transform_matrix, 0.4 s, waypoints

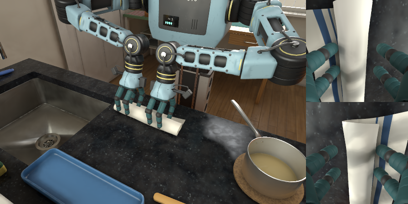R 393 -70 34, 25 -4 -97, -97 4 -25, 50, tips 19 -34 132, 19 33 131, -19 33 131, -19 -33 131. L 400 60 34, 24 1 -97, 97 -5 24, 51, tips 19 34 131, 19 -33 131, -19 -33 131, -19 33 131. Base. Camera 880 293 485, -71 -39 -58, -48 88 1
right matrix: -0.048 -0.967 0.249 0.393 -0.999 0.040 -0.037 -0.070 0.026 -0.250 -0.968 0.034; gripper: 0.050; thumb: 0.019 -0.034 0.132; index: 0.019 0.033 0.131; middle: -0.019 0.033 0.131; ring: -0.019 -0.033 0.131
left matrix: 0.046 0.969 0.243 0.400 0.999 -0.049 0.008 0.060 0.020 0.242 -0.970 0.034; gripper: 0.051; thumb: 0.019 0.034 0.131; index: 0.019 -0.033 0.131; middle: -0.019 -0.033 0.131; ring: -0.019 0.033 0.131
base: 0.000 0.000 0.000

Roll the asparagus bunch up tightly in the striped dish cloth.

right matrix: -0.052 -0.888 -0.457 0.400 -0.999 0.048 0.020 -0.068 0.004 0.458 -0.889 0.030; gripper: 0.049; thumb: 0.019 -0.031 0.132; index: 0.019 0.031 0.131; middle: -0.019 0.031 0.131; ring: -0.019 -0.031 0.131
left matrix: 0.051 0.885 -0.463 0.406 0.999 -0.044 0.026 0.057 0.003 -0.464 -0.886 0.030; gripper: 0.049; thumb: 0.019 0.032 0.131; index: 0.019 -0.031 0.131; middle: -0.019 -0.031 0.131; ring: -0.019 0.031 0.131
base: 0.000 0.001 0.001
